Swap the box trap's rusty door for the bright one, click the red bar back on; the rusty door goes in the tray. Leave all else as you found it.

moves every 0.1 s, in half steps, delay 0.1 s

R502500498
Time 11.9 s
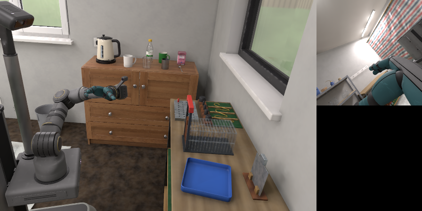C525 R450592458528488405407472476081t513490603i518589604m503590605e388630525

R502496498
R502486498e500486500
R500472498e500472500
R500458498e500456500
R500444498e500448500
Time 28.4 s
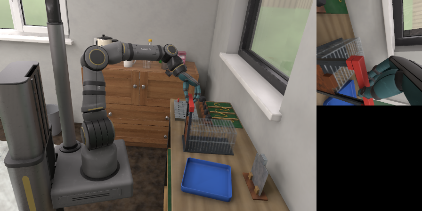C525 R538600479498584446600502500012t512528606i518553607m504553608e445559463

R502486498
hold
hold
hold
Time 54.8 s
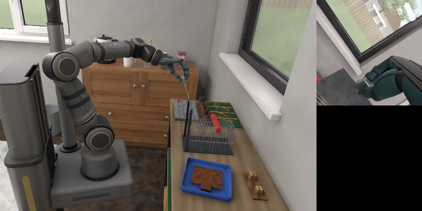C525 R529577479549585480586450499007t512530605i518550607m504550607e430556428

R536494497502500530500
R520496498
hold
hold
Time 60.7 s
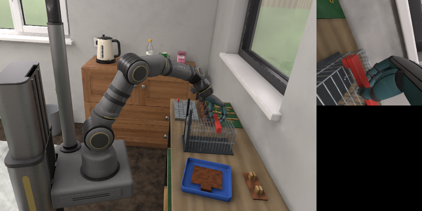C525 R568623478500592461600501503014t514529605i518557606m503555606e482560446

Rt501520493i499487497m501488495
Rt500522492i499485495
Rt499524491i498484494
Rt499526490
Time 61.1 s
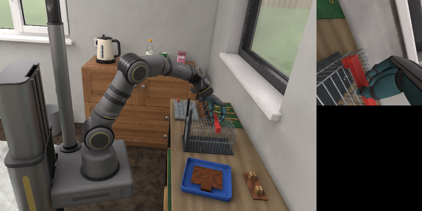C525 R568623478500592461600501503012t515528606i519554607m503552606e482560446

Rt498528489
hold
hold
hold
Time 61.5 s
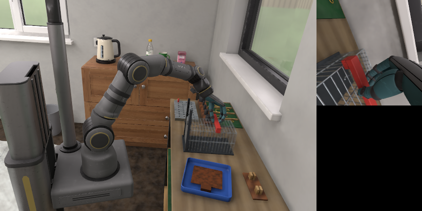C525 R568623478500592461600501503012t513528606i517553606m503552606e482560446

R496470498
R488438500500500502500
R468410499500502504500
R446402501502502508500
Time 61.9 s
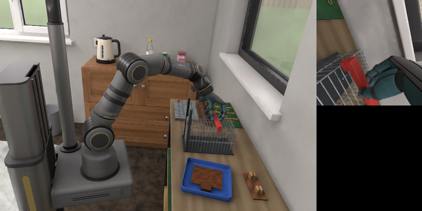C525 R568619478500592461600502503012t511528606i518553606m503553606e480560446

R430402501502504512500
R422406501500504514500
R416420501500504512500
R410440501500502510500
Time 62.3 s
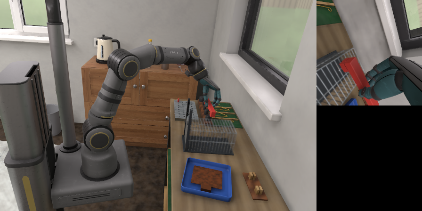C525 R555601478493592461600508501012t511528606i518553606m503553606e471555443

R414474501
R428502501
R454512501
R478510500500502502500
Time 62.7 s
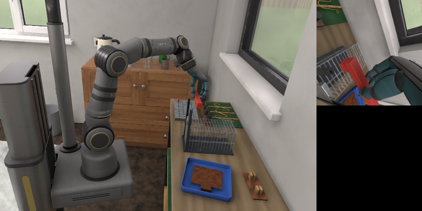C525 R543596478491592461599511501012t511528606i518553606m503553606e463553441

hold
hold
hold
hold
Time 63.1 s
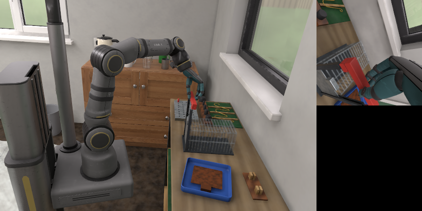C525 R540598479489592461599511500012t511528606i518553606m503553606e461553440

R500504500498506500500
R498508502496510500500
R498512504496510500500
R498512502
R496508500
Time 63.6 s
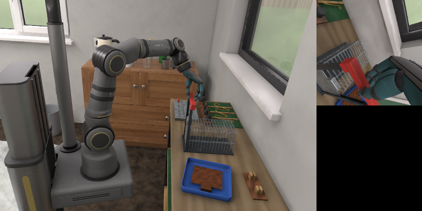C525 R539599479488591460599511496012t511528606i518553606m503553606e463553441

R492504498
R492504500500500494500
R492506500500500486500
R494508500500500482500
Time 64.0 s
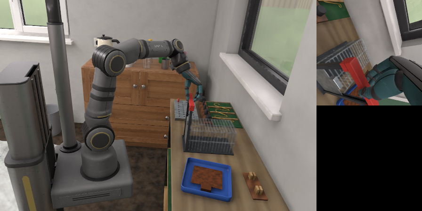C525 R538600479488591460599510495012t511528606i518553606m503553606e462553441

R496508498500500482500
R500506498500500488500
hold
hold
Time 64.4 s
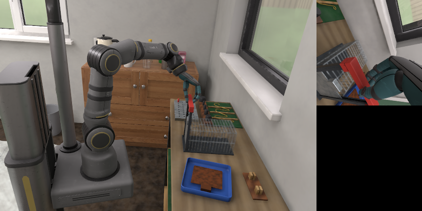C525 R538601479498592460600500495012t511528606i518553606m503553606e459553439

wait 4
R502500498
hold
hold
R502506498t504521493i500487496m501492497
R500512498t506536482i499478490m501487494
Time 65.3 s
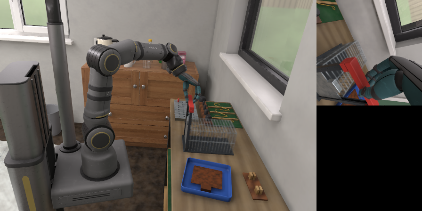C525 R538602479498592460600500495012t511528606i518553606m503553606e459553439

R500518498t508546470i498470484m501482491
R500522498
R502524498
R502526496
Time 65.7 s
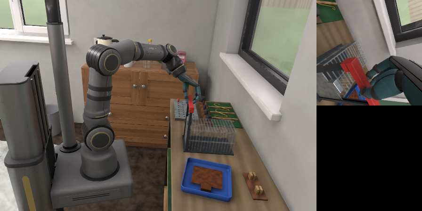C525 R538602479499592460600499495011t510529606i518552606m500553606e459552439

R502526496
R502522496
R502512496
R502502496
R502498496
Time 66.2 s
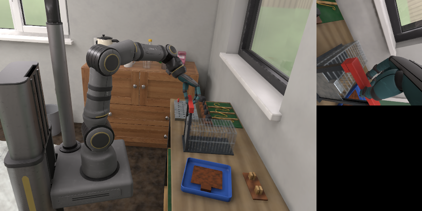C525 R538603479499592460600499495011t509529605i518552606m499553606e459553440

R502494496
hold
hold
hold
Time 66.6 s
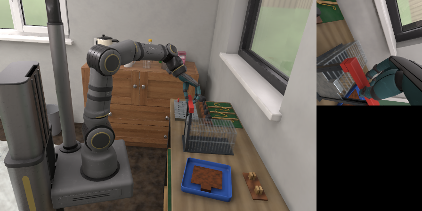C525 R538602479498592460600500495011t510529606i518552606m499553606e459553439

Rt503526489i499484494m503491496
R500498496t499500500i499500500m500499500
Rt500499500i500501500m499501500
R500500498t500499500i500502500m499502500
Rt500499499i500502499m499502499
R500494498t500498499i500502499m500502499
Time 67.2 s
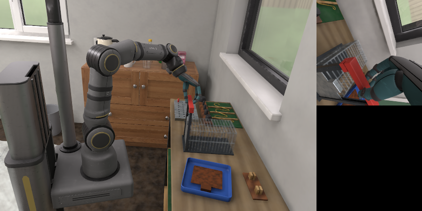C525 R538602479498592460600500495016t511526606i518554606m499555606e458553439

R498464498t501491498i500507499m500507499
R490426500t501488499i500511500m502511500
R470398500t501485499i500515500m502515500
R448386501t501487500i500513500m502513500
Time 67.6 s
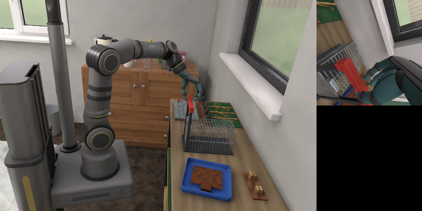C525 R537597479498592460600500495029t512519605i518561605m499561605e458552439

R438392501i500507500m503507500
R440406501i500502500m502501500
R460438499m502499500
R480468498
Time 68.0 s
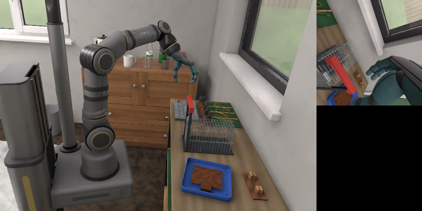C525 R528579479499592460600499495053t512507605i518572605m503573605e454552438

hold
hold
Rt500501500
hold
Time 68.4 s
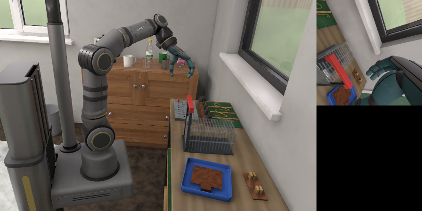C525 R525575479498592460600500495053t512506605i518572605m503572605e453552437

hold
hold
hold
hold
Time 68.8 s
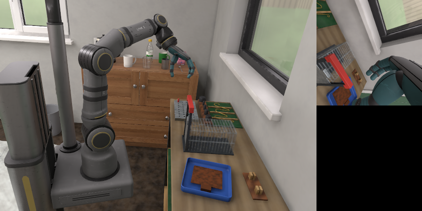C525 R525575479498592460600500495052t512507605i518572605m503572605e453552437

hold
hold
hold
hold
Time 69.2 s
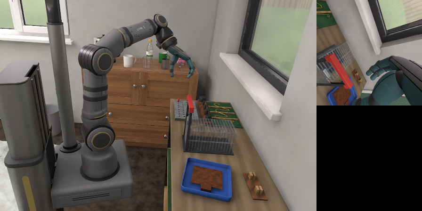C525 R525575479498592460600500495052t512507605i518572605m503572605e453552437

done
